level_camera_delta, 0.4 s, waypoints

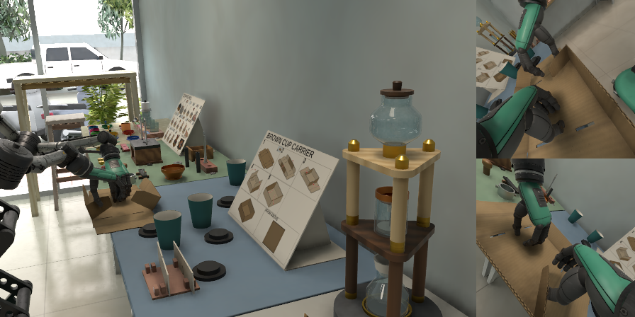R -447 502 1453, 10 99 8, 76 -13 64, 48, tips 14 15 124, 21 78 126, 4 78 125, -13 78 122, -27 80 109. L -465 540 1586, 1 100 -1, -45 2 89, 23, tips 16 -30 123, 21 -68 125, 4 -69 125, -12 -71 121, -28 -72 109. Base. Camera 557, -1 25 97, 100 4 0

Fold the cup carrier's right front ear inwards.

R482499510500507500498t501502500i500501500m500500500r500500500l500500500 L496515503502500502507t499505502i500499501m500500501r500500500l500500500 B500500500
